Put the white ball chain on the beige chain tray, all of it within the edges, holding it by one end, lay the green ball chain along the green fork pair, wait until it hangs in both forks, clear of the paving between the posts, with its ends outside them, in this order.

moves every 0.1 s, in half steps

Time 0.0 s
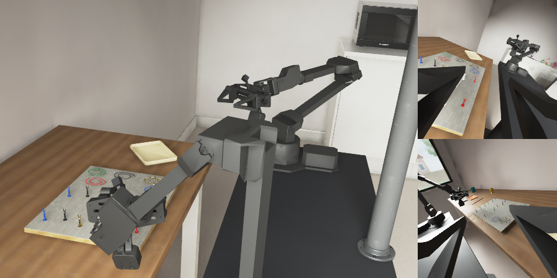C522 R516598570425509435436512576066 L469614463507508599599490494066

R499494498498500501495 L498490501503500503500
R485500486505496496500
R461514464514492491494
R435528439522486485500
R418538417529482478495 L498488501503500501500
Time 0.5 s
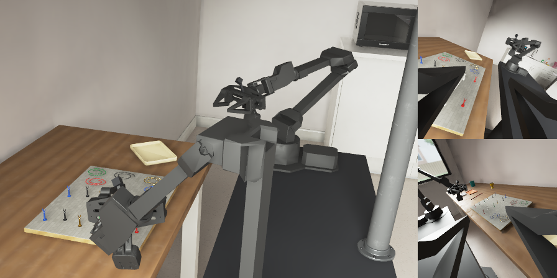C522 R511601565428518433433509574051 L469614463507508599599491494066

R407544403530480474500
R405548398532478473495
R405548396532476475500
R404546394533474477495
R403546392535472479500
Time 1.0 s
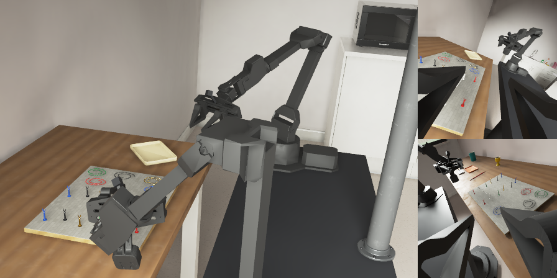C522 R494611546443544431425508566041 L469614463507509599599490494066

R405546389535472479495
R407548389536472480500
R407550389536472480495
R413552397534474483500
R421554407531480484495
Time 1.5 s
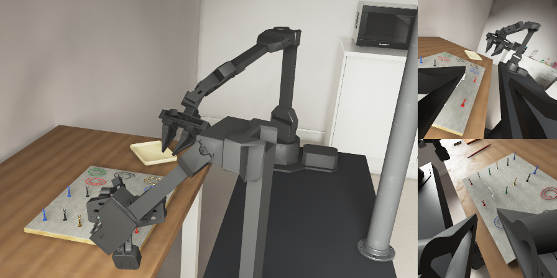C522 R477622525463567436417507555026 L469614463507509599599490494066

R431552419526486488500
R438550429518490492495
R445546438513492496500
R454542445510494497500
R464528459508498498500
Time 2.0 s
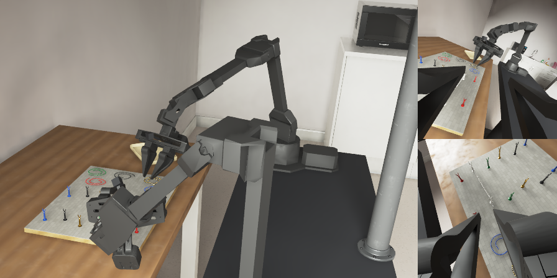C522 R467634513471577443414506551021 L469614463507509599599490494066

hold
R488496483
R495488489499498503494
hold
hold
hold
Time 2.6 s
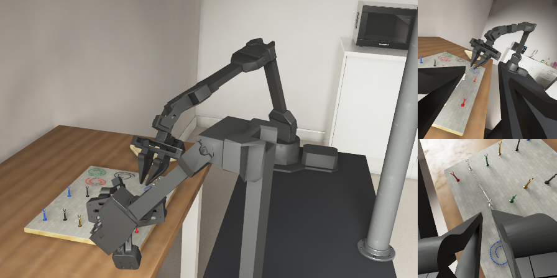C522 R465636512472578445414506551015 L469614463507508599599490494066

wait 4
R486500490
R479516486498500501500
R470532484499502498500
R466536485499502498500
R469532487
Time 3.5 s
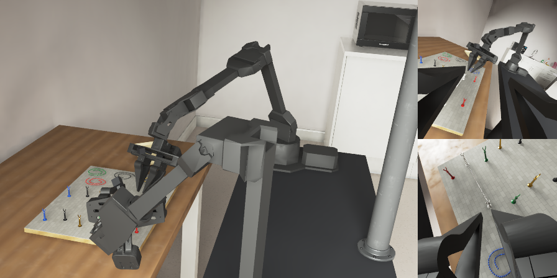C522 R463642510474580445414507551015 L469614463507508599599490494066

R475524487
R479516486
R483508484
R486500488497502505500
hold
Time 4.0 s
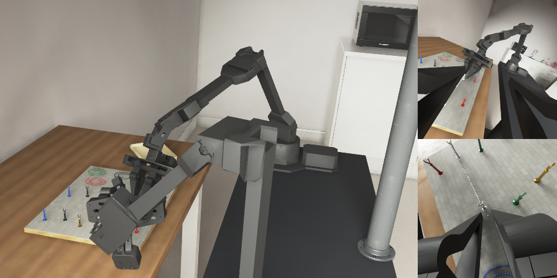C522 R460648508475580446414507551015 L469614463507508599599490494066

hold
hold
hold
R493488492497500503491
hold
hold
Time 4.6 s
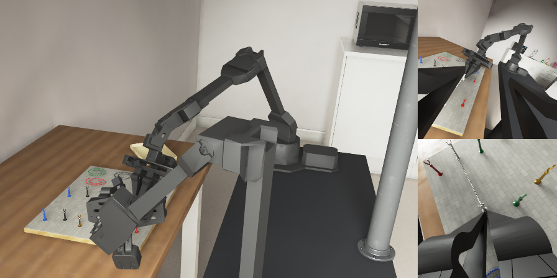C522 R460648508474580446415507551002 L469614463507508599599490494066

hold
R492464496495500506500
R491422499494500508500
R492386502491502511500
R494356506489502512500
R494330506486502515500
R496318508484500515500
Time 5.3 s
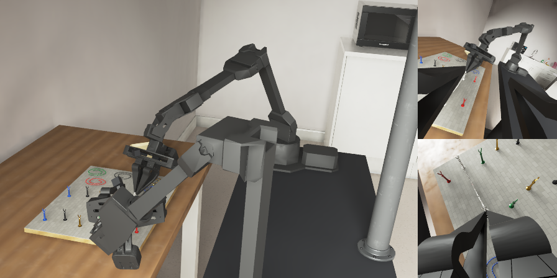C522 R461640509474579445415508552002 L469614463507508599599490494066

R500316508484500515500
R502314508484498515500
R502324508484500515500
R502342508486500515500
R501360510488500514500
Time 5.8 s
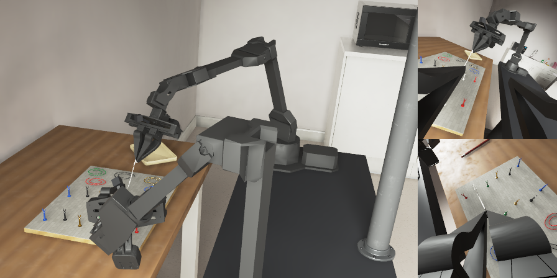C522 R461618510472575440414508551002 L469614463507508599599490494066

R500372508487500512500
R500378508
R502382508487500512500
R504392505
R504408505
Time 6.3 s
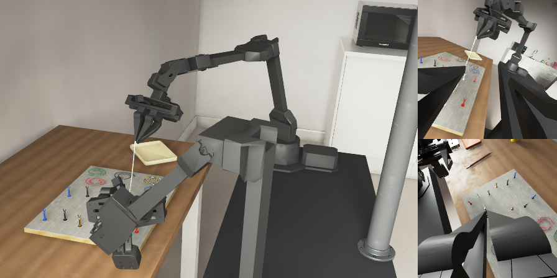C522 R461606511471573438414508550002 L469614463507508599599490494066

hold
hold
hold
hold
hold
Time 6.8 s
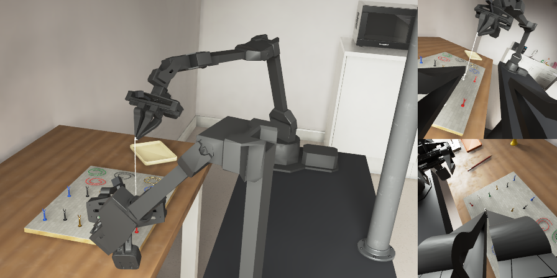C522 R461604511471572437414508550002 L469614463507508599599490494066

hold
hold
hold
hold
hold
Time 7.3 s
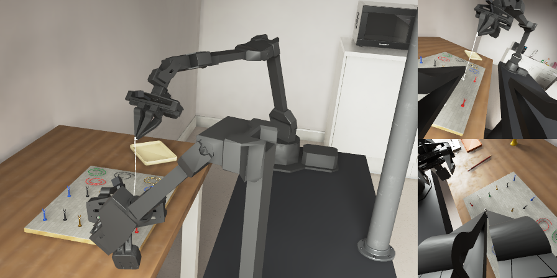C522 R461604511471572437414508550002 L469614463507508599599490494066

hold
hold
hold
hold
hold
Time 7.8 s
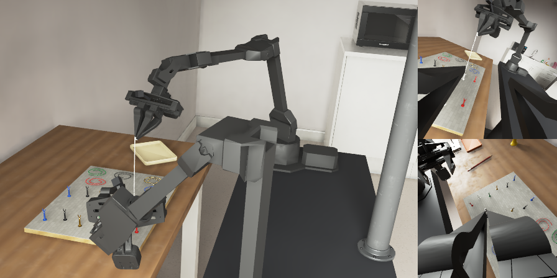C522 R461604511471572437414508550002 L469614463507508599599490494066

hold
hold
hold
hold
hold
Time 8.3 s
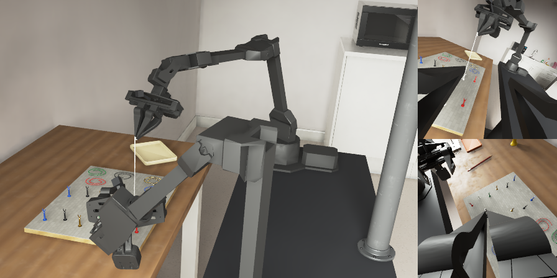C522 R461604511470572437414508550002 L469614463507508599599490494066

hold
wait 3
R504438505
R505430509
R506420513493500511500
R506402519
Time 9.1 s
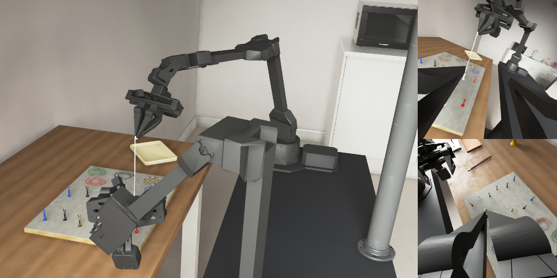C522 R462603511471572437414508550002 L469614463507508599599490494066

R506386527492500513500
R507376542490502514500
R509374556489504512500
R513378576491506511500
R516384591493510511500
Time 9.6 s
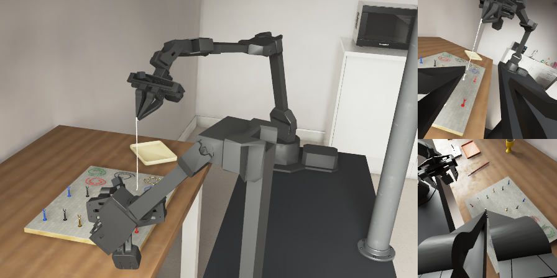C522 R462592517469571437414508551002 L469614463507508599599490494066

R517396608493512511500
R517416621494516508500
R516434633496520508500
R515450642496524508500
R517460650498528507500
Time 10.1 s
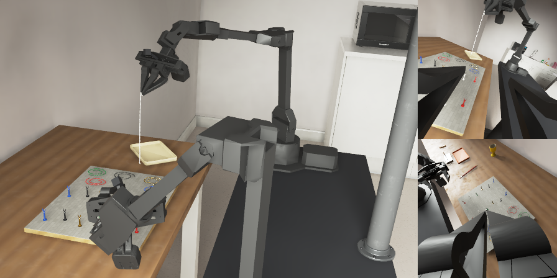C522 R462584539462570440420508559002 L469614463507508599599490494066

R516468652497530505500
R515472655498530507500
R514474653498532507500
R514482646498532507500
R515492636498532507500
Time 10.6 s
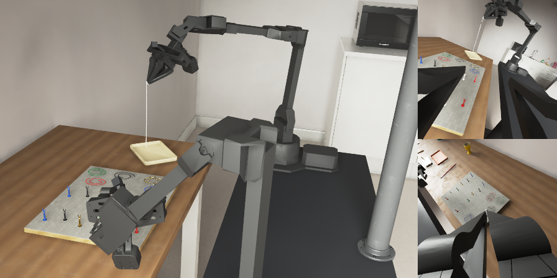C522 R463584567452571449433508574002 L469614463507508599599490494066

R513508622500528506500
R511524608499526504500
R507544590501522504500
R502564575503520501500
R499590557504516499500
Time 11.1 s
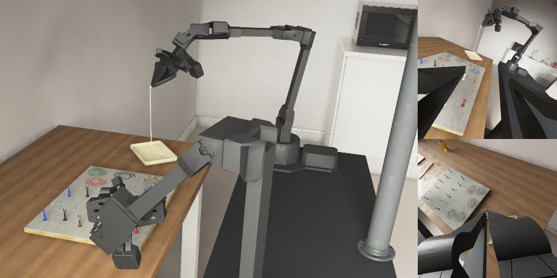C522 R463595587446573458446508584002 L469614463507508599599490494066

R494612542503512495500
R491632532502508493500
R490648528502506493500
R489650526502506493500
R489644526503506495500
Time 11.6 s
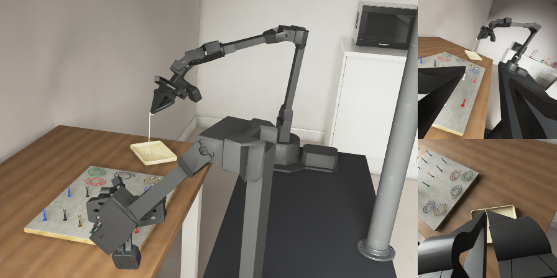C522 R462619593447576462450508586002 L469614463507508599599490494066

R491634526503506495500
R491622524503506495500
R491606519503504497500
R491590518503504497500
R492570515
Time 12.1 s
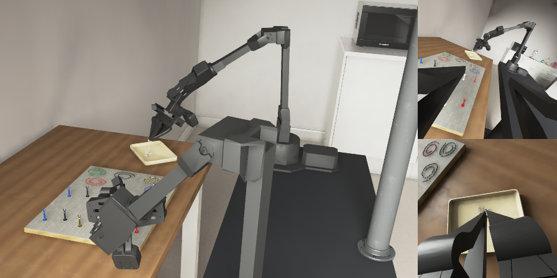C522 R460643597449578465451507587002 L469614463507508599599490494066

R493552513501504497500
R497532509
hold
hold
hold
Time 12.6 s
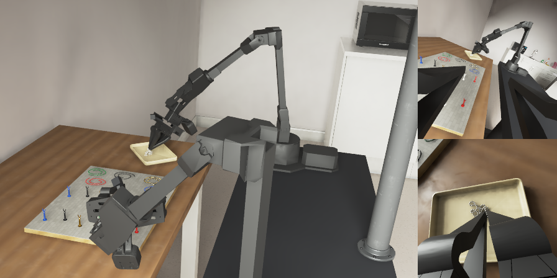C522 R459649598450579466452507587002 L469614463507508599599490494066

R497498505501502502520
hold
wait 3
R499498504500502500500
hold
hold
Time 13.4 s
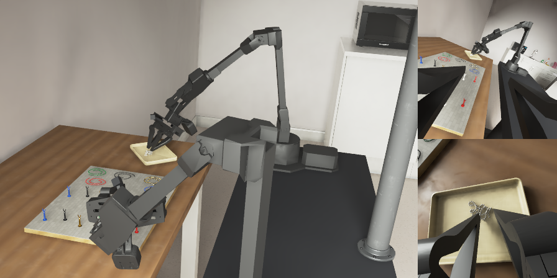C522 R459650598450579466452507588022 L469614463507508599599490494066

hold
R492448494499500504500
R485402484499498509500
R470366465498494513500
R452352448499490517500
R434390424499486511500
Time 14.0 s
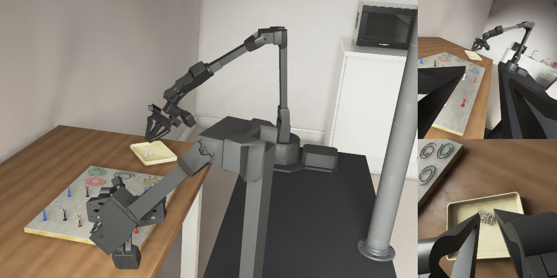C522 R457639594450579465452509587022 L469614463507508599599490494066

R418432404500484506500
R407460391499482504500
R403484384499482504491
R404488385499484504500
R407494389499486504500
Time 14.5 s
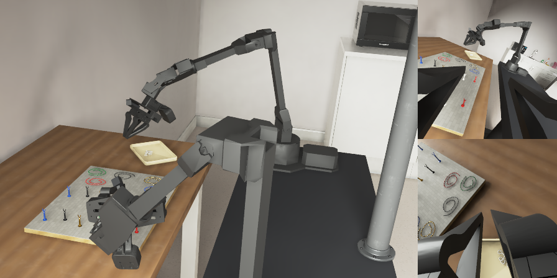C522 R441632576452578459443508582013 L469614463507508599599490494066

R417506400502490499500
R427518414503492497500
R440526429505496496500
R451528442505496496500
R467516460
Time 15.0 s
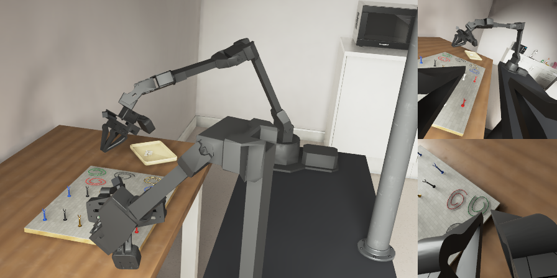C522 R429637560456580459440508580013 L469614463507508599599490494066

R478504476503498501500
hold
R491484492
hold
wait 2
R487492485
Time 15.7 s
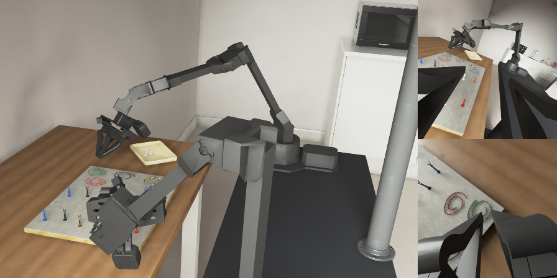C522 R427640557457581460440508580013 L469614463507508599599490494066

R480502477
R476512470499498504500
R474514470
R478514477
R483512484
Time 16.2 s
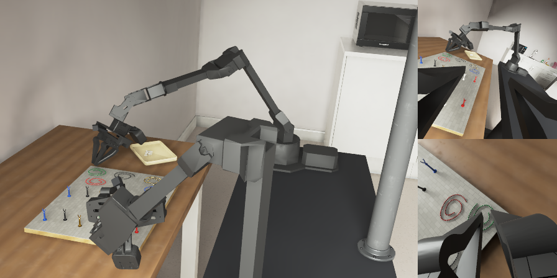C522 R424645554458582460439508579013 L469614463507508599599490494066

R486510490499500504500
R489506491
hold
R491490492
hold
hold
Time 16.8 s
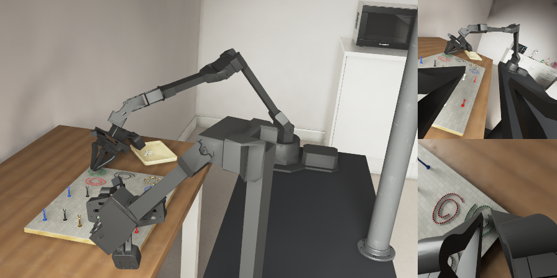C522 R423649553458581460439507579013 L469614463507508599599490494066

R494490494499500503493
hold
hold
R493490498499500504497
R495482497
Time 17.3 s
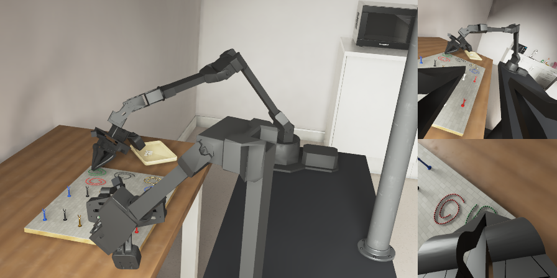C522 R424649553458581460439508579000 L469614463507508599599490494066

R497444497497500509506
R499400498493500513500
R504362501491500518500
R507326502488500523500
R509310503485502526500
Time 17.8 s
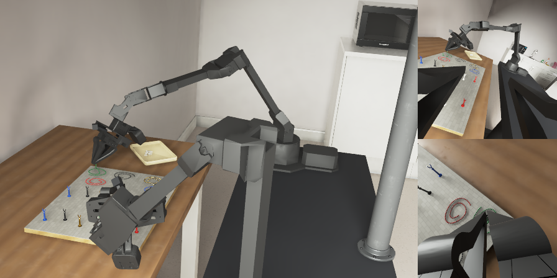C522 R424640552456579458439508579002 L469614463507508599599490494066

R510312505484500524500
R511322503486500523500
R511338501488500521500
R506366500
R502392499
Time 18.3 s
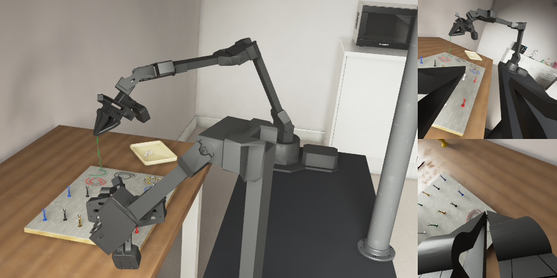C522 R426620553450573453438508578002 L469614463507508599599490494066

hold
hold
hold
hold
hold
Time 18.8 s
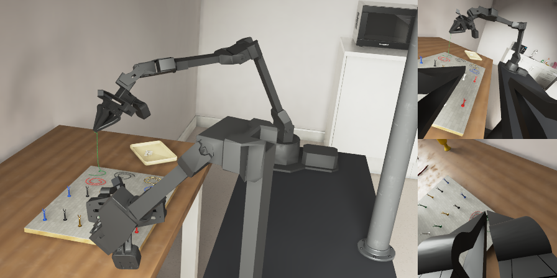C522 R426618552450572453438509578002 L469614463507508599599490494066

hold
hold
hold
hold
hold
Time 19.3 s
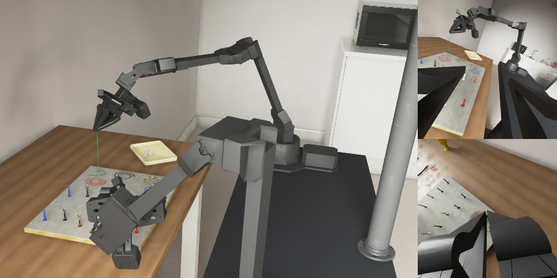C522 R426617552450572453438509578002 L469614463507508599599490494066

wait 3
R501432504
R503424503496500514500
R505412503
R509396501495500516500
R514380498493498517500
R523364493493496517500
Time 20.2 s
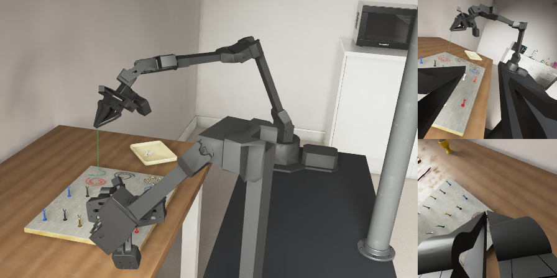C522 R427613552449571452438508578002 L469614463507508599599490494066

R536352489493492517500
R553346483493490517500
R569344480494488514500
R587356477495486512500
R602376477499484509500
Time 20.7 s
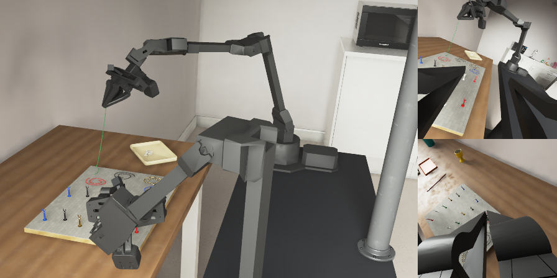C522 R435597550450569448433508574002 L469614463507508599599490494066

R607404475502484506500
R605432474503484503500
R595458468503486501500
R581478464503486501500
R565502459503488501500
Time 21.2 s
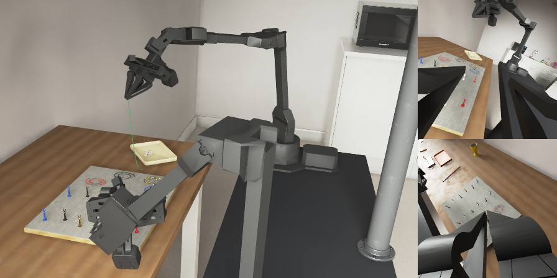C522 R451591545457572445427508568002 L469614463507508599599490494066

R546522454503490501500
R522544449503494501500
R504558444503494501500
R489570438
R484580434
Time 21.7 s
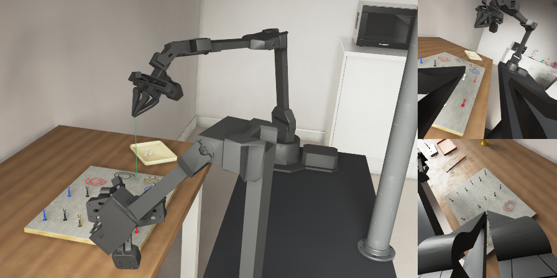C522 R456601536461574445424508564002 L469614463507508599599490494066

R482572430
R482562428499498503500
R481550426
R479536427
R480524431
